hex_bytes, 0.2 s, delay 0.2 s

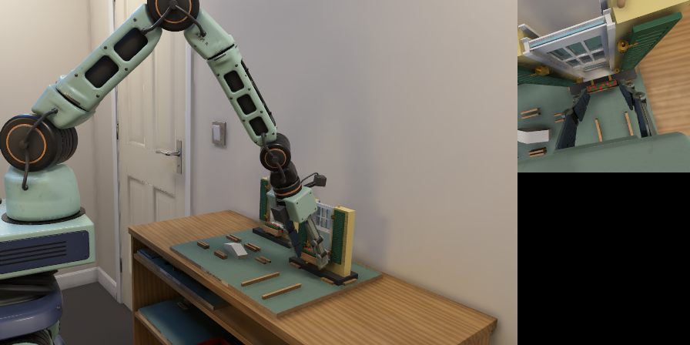R 134 384 1008, 34 91 26, 61 0 -79, 67. Base. Camera 451, 1 18 98, 100 -3 0

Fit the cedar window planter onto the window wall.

8307F282380C8007E68E1800800800
